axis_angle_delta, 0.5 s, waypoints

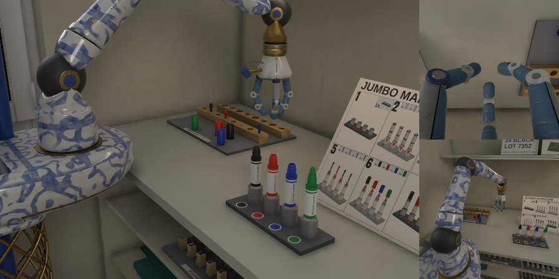R 537 -203 150, -1 0 -100, 53 85 0, 28, tips 0 -22 146, 19 11 147, -19 11 146. Base. Camera -291 -1138 522, 53 78 -34, 83 -56 -1

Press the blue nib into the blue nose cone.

position: 7.4 13.3 -5.1; rotation: 0.71 -0.71 -0.01 0.7; gripper: 2.9; thumb: 0.0 0.0 0.0; index: 0.0 0.0 0.0; middle: 0.0 0.0 0.0
base: 0.0 0.0 0.0
